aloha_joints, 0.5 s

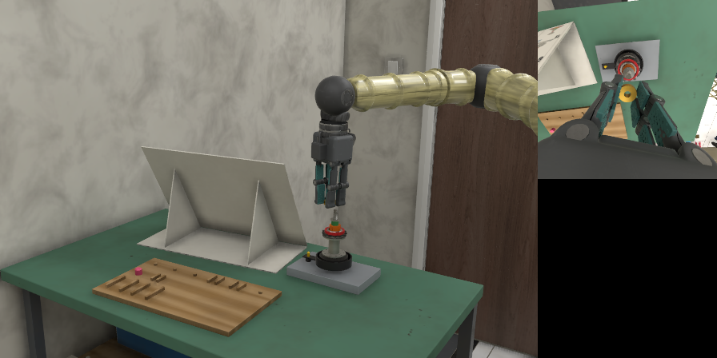R joints 136 89 46 127 -89 -90 1, 518 -477 205, 1 0 -100, -60 80 0, 25. Torso joints 694. Base. Camera 603 861 614, 4 -96 -27, -100 -4 0
[2.366, 1.553, 0.801, 2.215, -1.551, -1.570, 0.017, 0.22, 0.694, 0.000, 0.000, 0.000]

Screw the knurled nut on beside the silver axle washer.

[2.369, 1.571, 0.803, 2.218, -1.558, -1.589, 0.008, 0.17, 0.694, 0.000, 0.000, 0.000]
